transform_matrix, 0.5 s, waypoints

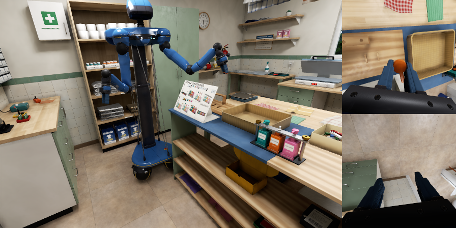R 325 -466 184, 22 -24 -94, 96 20 18, 69. L 627 527 338, 33 18 -93, 92 -26 28, 26. Base. Camera 1715 -600 555, -83 43 -36, 48 88 -5
right matrix: -0.146 0.964 0.224 0.325 0.950 0.199 -0.239 -0.466 -0.275 0.178 -0.945 0.184; gripper: 0.069
left matrix: 0.194 0.923 0.331 0.627 0.948 -0.263 0.178 0.527 0.252 0.279 -0.927 0.338; gripper: 0.026
base: 0.000 0.000 0.000

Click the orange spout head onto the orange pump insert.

right matrix: -0.141 0.966 0.216 0.326 0.955 0.190 -0.226 -0.472 -0.260 0.174 -0.950 0.180
left matrix: 0.195 0.924 0.329 0.630 0.946 -0.265 0.185 0.520 0.258 0.275 -0.926 0.340; gripper: 0.000
base: 0.028 -0.121 -0.021
